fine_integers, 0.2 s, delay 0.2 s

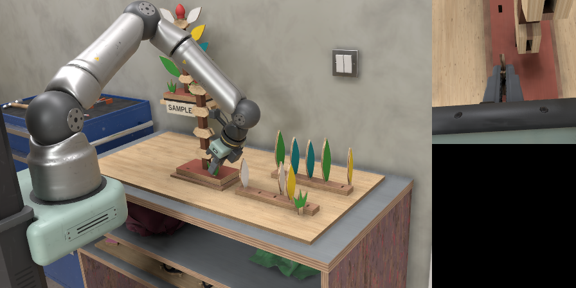R 487 -28 59, 0 58 -81, 100 0 0, 5. Base. Camera -467 -902 593, 70 63 -33, 65 -76 -8
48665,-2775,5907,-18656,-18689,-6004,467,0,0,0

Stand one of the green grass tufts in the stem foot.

48658,-2762,5436,-18703,-18766,-5993,2567,3,19,-1
